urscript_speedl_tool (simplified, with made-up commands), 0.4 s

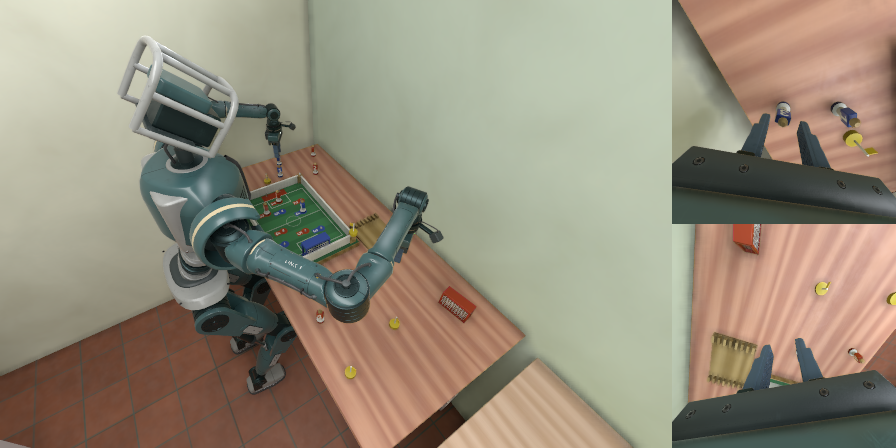R 198 716 577, 0 100 1, -41 1 -91, 32. L -276 853 1318, 0 100 1, -5 0 -100, 39. Base. Camera 925, 1 72 70, 100 -1 0

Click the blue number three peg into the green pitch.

right: speedl(in_tool([0.000, 0.000, 0.000, 0.00, 0.00, 0.00]), a=5)
right: rq_move(181)
left: speedl(in_tool([0.000, 0.001, 0.075, 0.00, 0.00, 0.02]), a=5)
left: rq_move(164)
set_base([0.000, 0.000, 0.000])
